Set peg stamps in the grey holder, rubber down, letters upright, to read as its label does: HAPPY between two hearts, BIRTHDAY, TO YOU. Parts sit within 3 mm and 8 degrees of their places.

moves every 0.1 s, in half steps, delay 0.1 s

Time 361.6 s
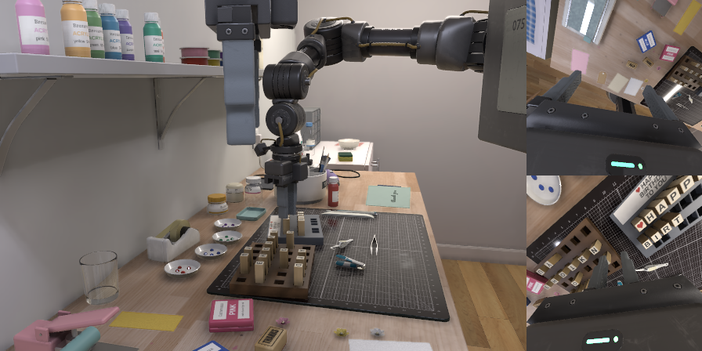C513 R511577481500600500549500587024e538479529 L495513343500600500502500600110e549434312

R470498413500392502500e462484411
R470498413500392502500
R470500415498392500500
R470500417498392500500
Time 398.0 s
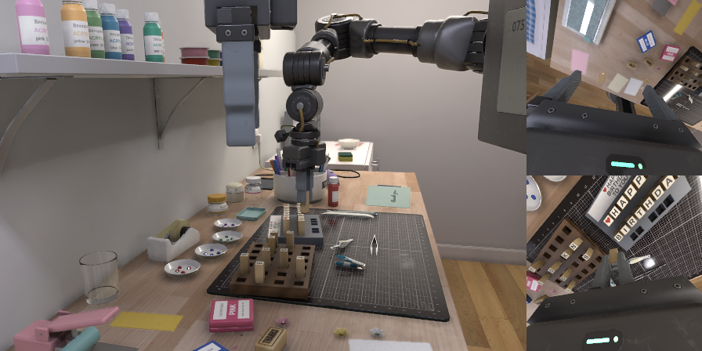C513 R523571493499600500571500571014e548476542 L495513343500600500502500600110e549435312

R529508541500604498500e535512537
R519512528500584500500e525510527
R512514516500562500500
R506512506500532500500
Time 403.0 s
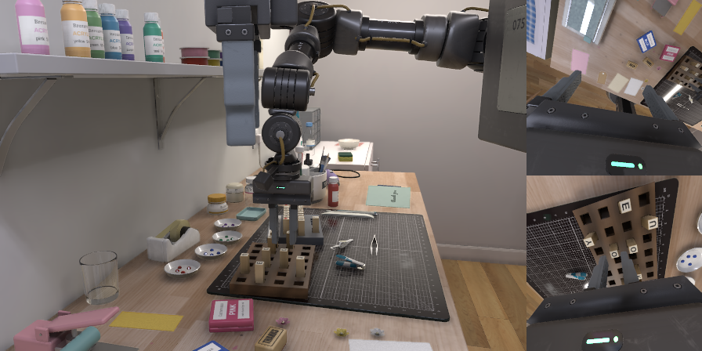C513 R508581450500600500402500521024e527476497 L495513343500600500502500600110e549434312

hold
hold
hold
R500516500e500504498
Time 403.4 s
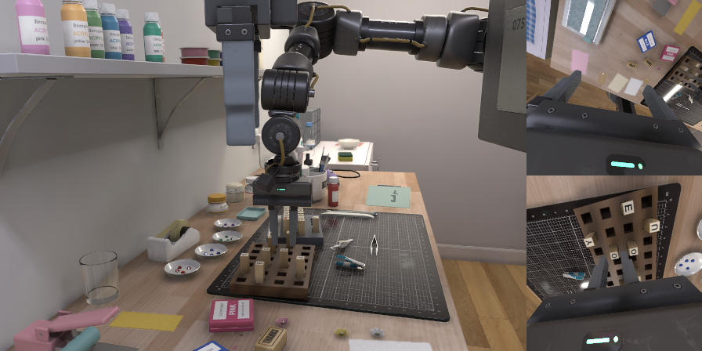C513 R508581450500600500402500518024e527476496 L495513343500600500502500600110e549434312

R500534500
R500540500
R500536502
R502524502
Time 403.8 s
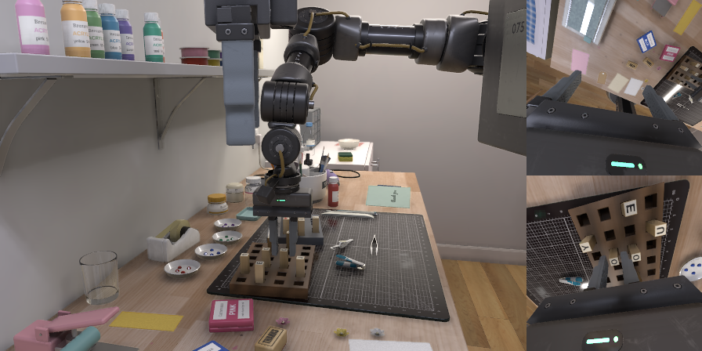C513 R508587450500600501402500519024e526479495 L495513343500600500502500600110e549435313

R502512500498500500486
hold
hold
hold
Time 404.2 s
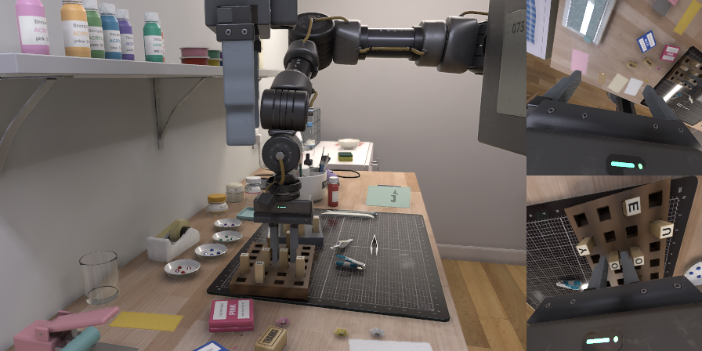C513 R508590450500600500402500519017e526482495 L495513343500600500502500600110e549435313

hold
hold
R500498500500500500496
R500492500500500500505
R500484500
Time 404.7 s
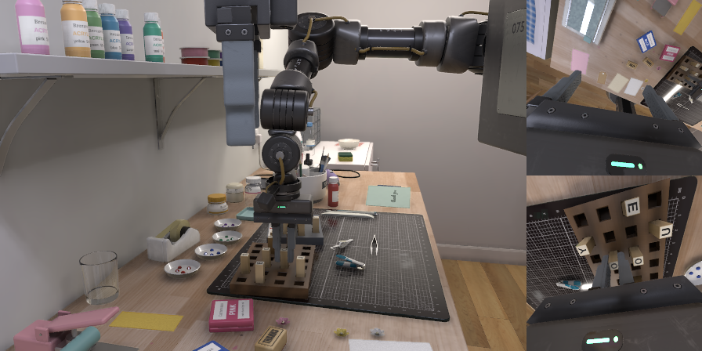C513 R508590450500600500402500519014e526482495 L495513343500600500502500600110e549435313

R500464500
R500442502500502500500
R504428510502518500500
R510428522502540500500
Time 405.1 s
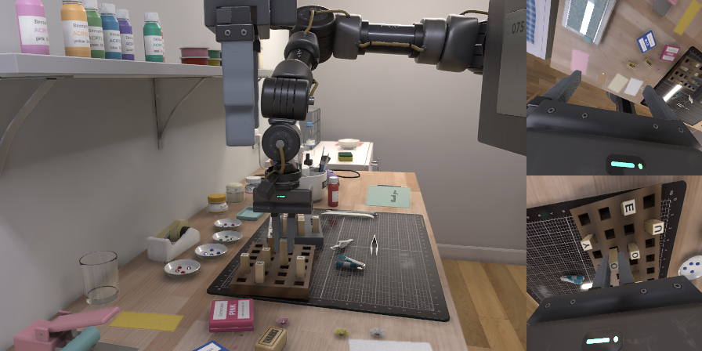C513 R508583450500600500402500519014e527477497 L495513343500600500502500600110e549435313

R517444544500570500500
R523464564500594498500e522482576
R530484575500606498500e524496580
R530494577500608500500e528504581
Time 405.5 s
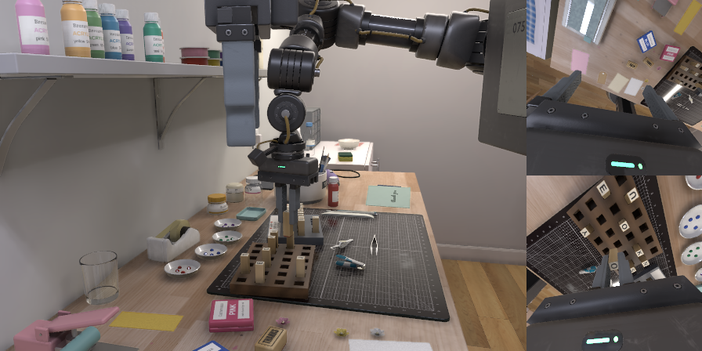C513 R511571458500600500420500560014e530470508 L495513343500600500502500600110e549435312

R532502577500608500500e532512581
R532500577500608498500e536512579
R532500579500608498500e540510577
R530500579502608498500
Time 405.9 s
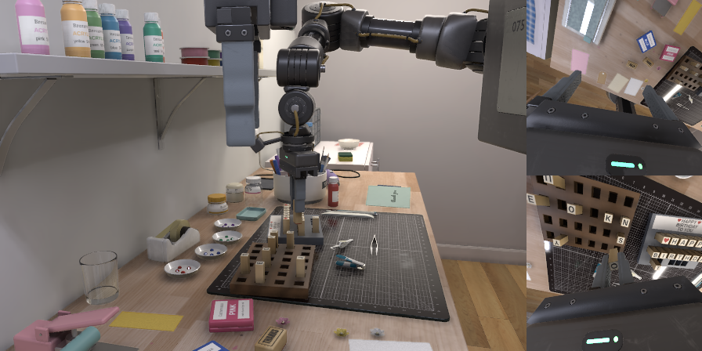C513 R517571474500600500483500599014e537472524 L495513343500600500502500600110e549435312

R532500579502610500500
R532500577500610500500
R532500575500608500500e553508567
R530502575500608498500e553506561
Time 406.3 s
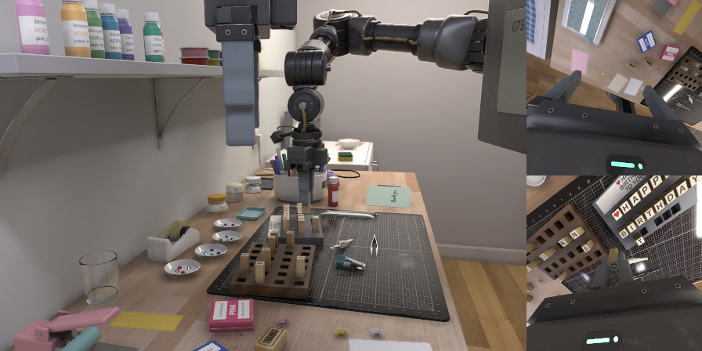C513 R523571490500600500556500583014e546474540 L495513343500600500502500600110e549435312

R525504567500608498500e549508551
R521508556500604500500e545512545
R515512536502584500500
R508514520502560500500
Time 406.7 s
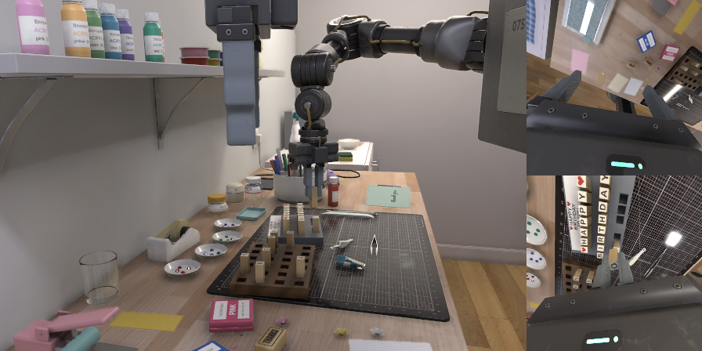C513 R529572504500600500598500522014e557476551 L495513343500600500502500600110e549435312

R502510508500532500500
R500506502
R500502500500502500500
hold
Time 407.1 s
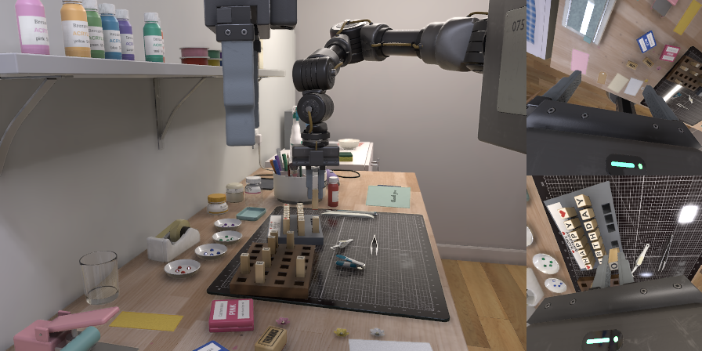C513 R530574507500600500600500493014e559478553 L495513343500600500502500600110e549434312

hold
hold
R500512496
R502526494
R502546496
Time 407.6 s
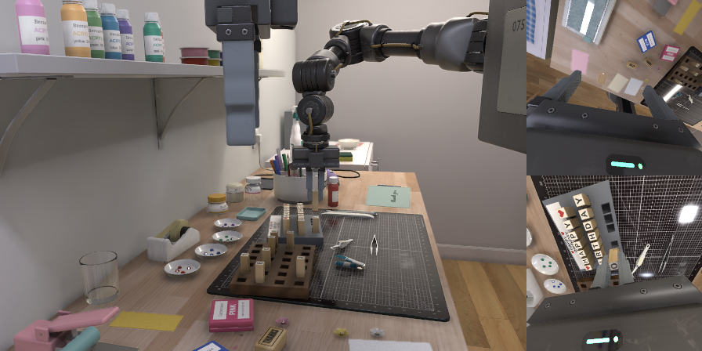C513 R530575506500600500600500493014e558478553 L495513343500600500502500600110e549434312

R500558498
R500556500
R500546500
R500532500
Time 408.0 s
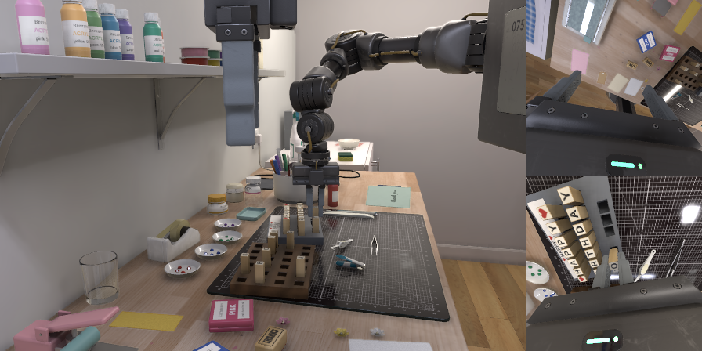C513 R530586506500600500600500493014e556485551 L495513343500600500502500600110e549434312

R500520500
R502510500
hold
hold
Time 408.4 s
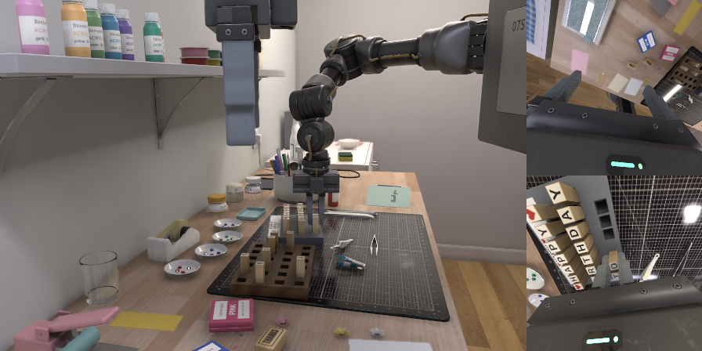C513 R530590506500600500600500493014e556488551 L495513343500600500502500600110e549434312

hold
R500500500500500500510
hold
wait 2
R500496500
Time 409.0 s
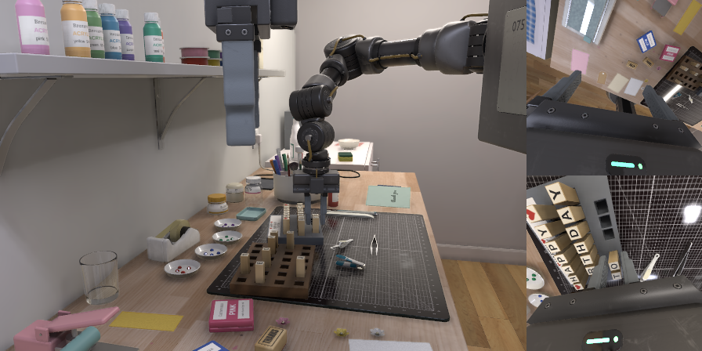C513 R530590506500600500600500493024e556488551 L495513343500600500502500600110e549435312

R500490500e498488500
R500472498e502476502
R500450496e506466506
R498442482500490500500e496464494
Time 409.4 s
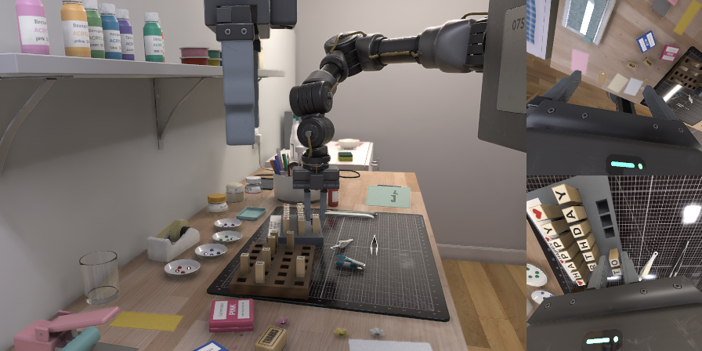C513 R530586506500600500600500493024e556486551 L495513343500600500502500600110e549434312

R491450458500472500500
R485468432500444498500
R480484420500416498500
R480496414500398500500e440490427
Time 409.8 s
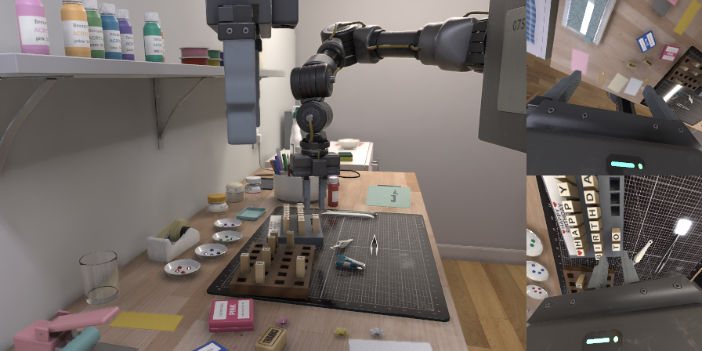C513 R528577496500600500598500521024e552480547 L495513343500600500502500600110e549434312

R482500416500394500500e444490427
R482500416500392500500e446490421
R482498416500392500500e452490423
R482500414500392500500e456492423
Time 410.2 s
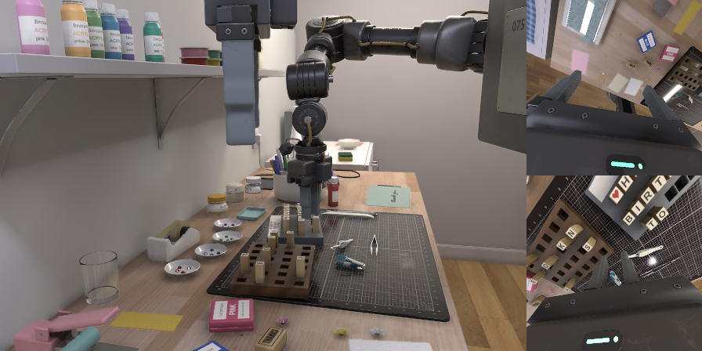C513 R524577479500600500557499582024e540478532 L495513343500600500502500600110e549434312

R480500414498392500500e462492423
R480500414498392500500e466490421
R482500418500392502500e470490417
R482500418500392502500e474486417
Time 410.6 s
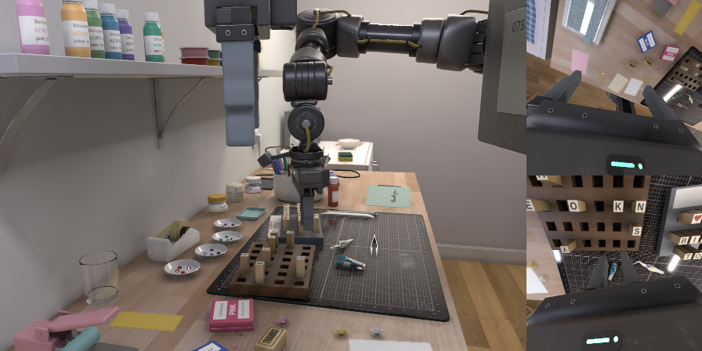C513 R520577462501600500485500599024e532476515 L495513343500600500502500600110e549435312

R482500418498392500500
R482502424498392500500
R485506434500392500500
R489512452500404502500
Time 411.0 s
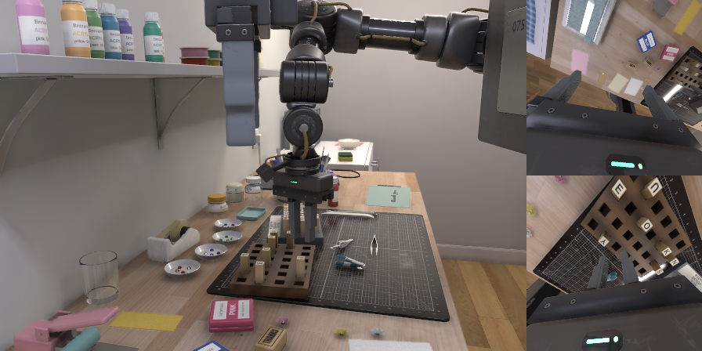C513 R516578446500600500421500561024e527474498 L495513343500600500502500600110e549435312

R493518470498426500500
R498518488498454500500
hold
R500504500500494500500
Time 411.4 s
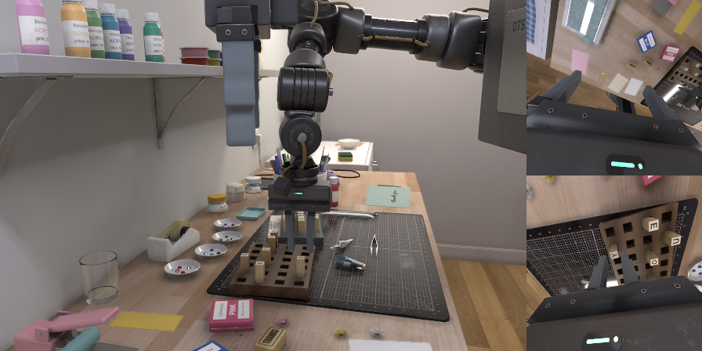C513 R515581440500600500402500519024e526475489 L495513343500600500502500600110e549435312

hold
hold
hold
hold
R500516502
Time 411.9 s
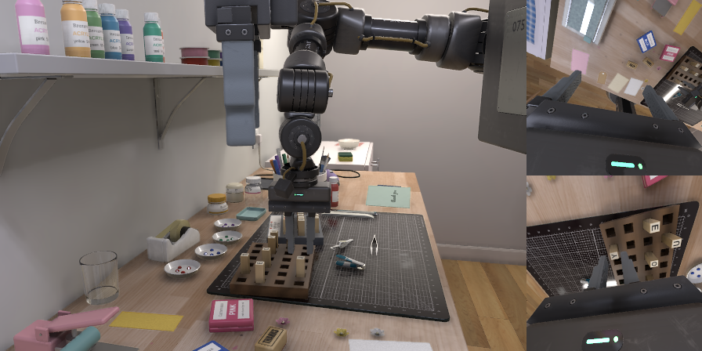C513 R515581440500600500402500518024e526475489 L495513343500600500502500600110e549435312

R500532500e498518490
R502542500
R500538500
R500524500
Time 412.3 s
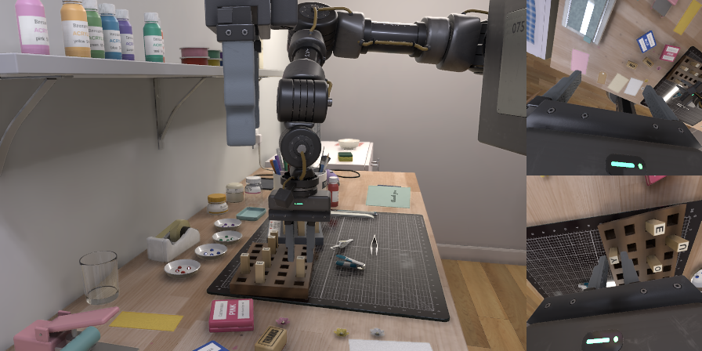C513 R515586440500600500402500518024e525479487 L495513343500600500502500600110e549435313

R500510500500500502486
hold
hold
hold
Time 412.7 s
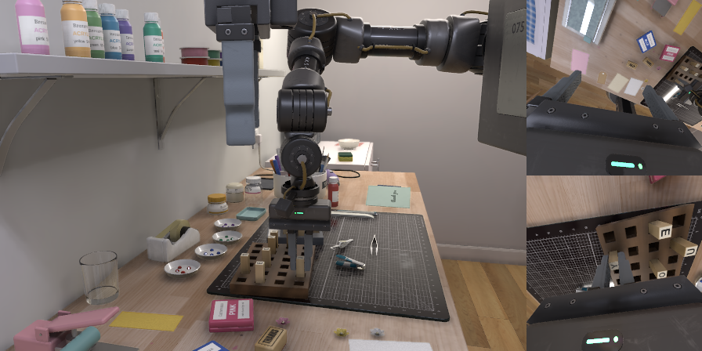C513 R515590440500600500402500518014e525481487 L495513343500600500502500600110e549435313

hold
R500492500500500500496
R502480500500500500505
R502454502
R502432506500504500500
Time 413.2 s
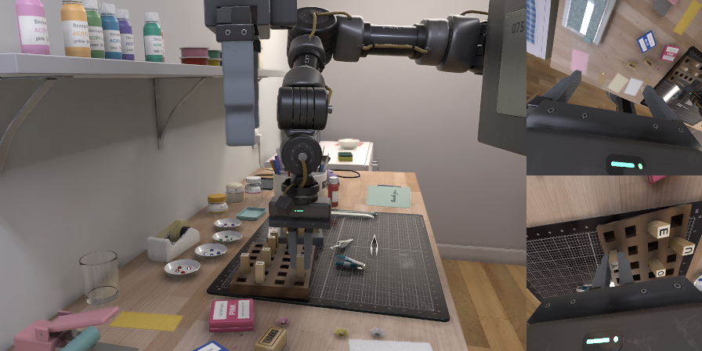C513 R515588440500600500402500518014e525480487 L495513343500600500502500600110e549435313

R505418524500520500500
R509424546500542498500
R514452572500570498500
R518480592500592498500e520492592
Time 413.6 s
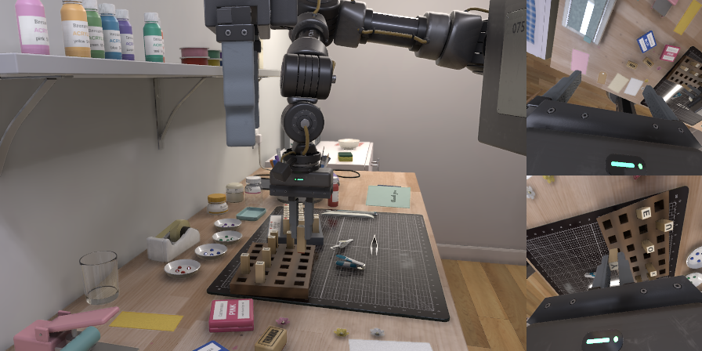C513 R516573445500600500405499532014e528469495 L495513343500600500502500600110e549435313

R520496602500606500500e526500603
R520500604500608500500e532506599
R522500602500608498500e538512597
R522498600500608498500e544508595
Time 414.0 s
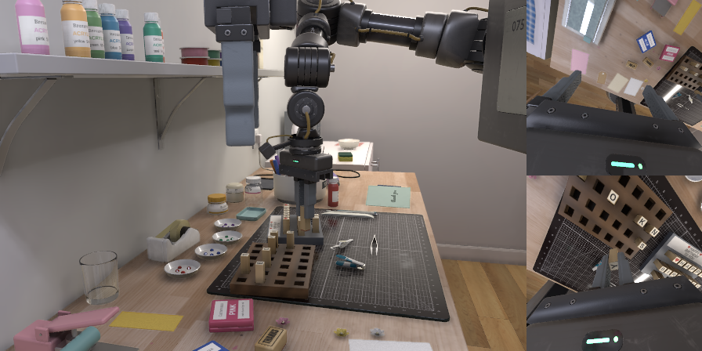C513 R520571464500600500448500585014e533469515 L495514343500600500502500600110e549435312

R522500600502608500500
R520500600502608500500
R518500600500608500500
R520500600500606498500e564508581
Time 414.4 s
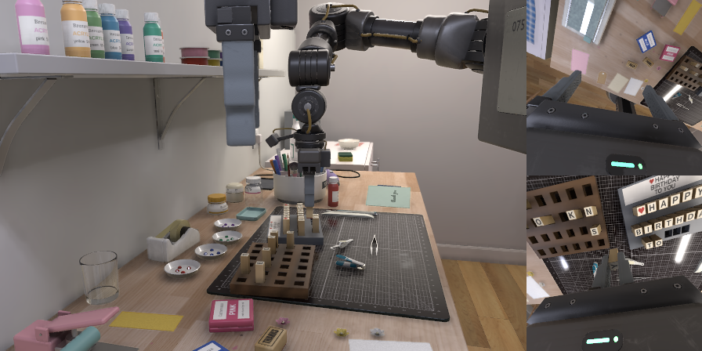C513 R524571485500600500522500598014e543471534 L495513343500600500502500600110e549435312

R520500600500608498500e568504575
R520500596502608500500
R518502584502606500500
R514506572502604500500
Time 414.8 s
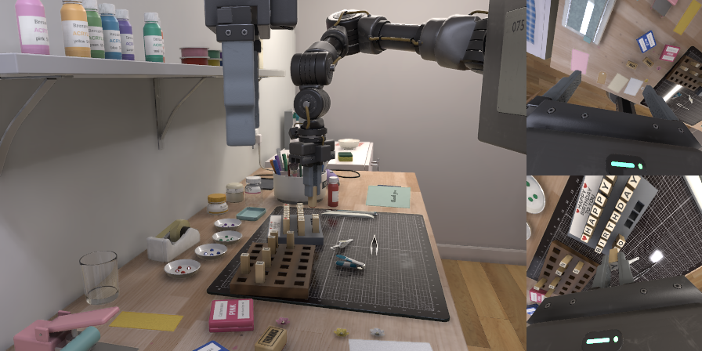C513 R528571505500600500583500556014e557473551 L495513343500600500502500600110e549435312

R509512550500586500500
R507516530500560500500
R502512512500532500500
R500506504
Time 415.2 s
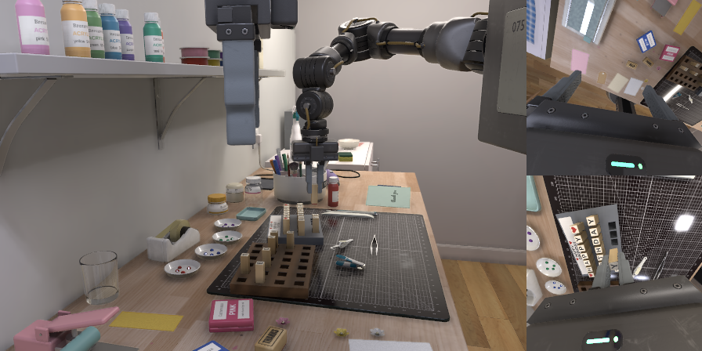C513 R531573516500600500600500498014e565476558 L495513343500600500502500600110e549435312

R500502500
Re498494498
hold
hold
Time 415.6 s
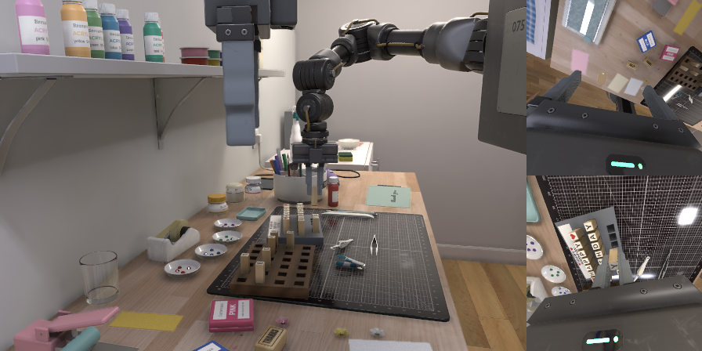C513 R531574517500600500600500493014e566477558 L495513343500600500502500600110e549435312

hold
hold
R500512496
R500528494
R500546496e490536496
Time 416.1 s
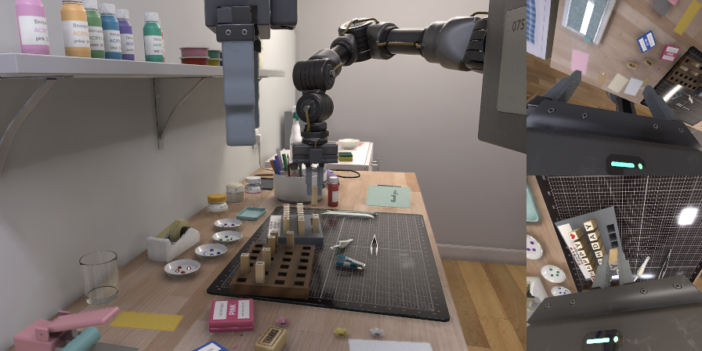C513 R531575517500600500600500493014e565477558 L495513343500600500502500600110e549434312

R500556498e492546498
R502556500
R500546500
R500532500
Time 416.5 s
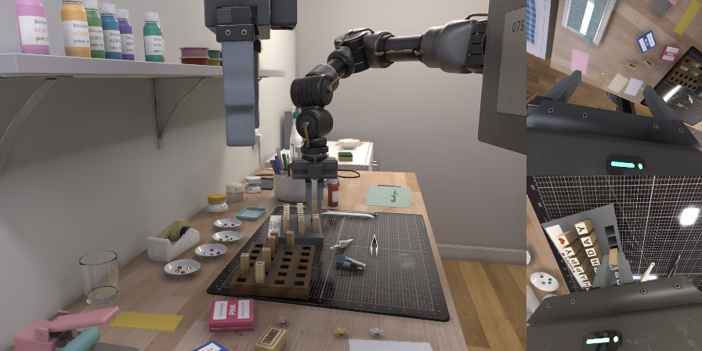C513 R531585516500600500600500493014e563484557 L495513343500600500502500600110e549435312

R500520500500500500510
R502510500
hold
hold
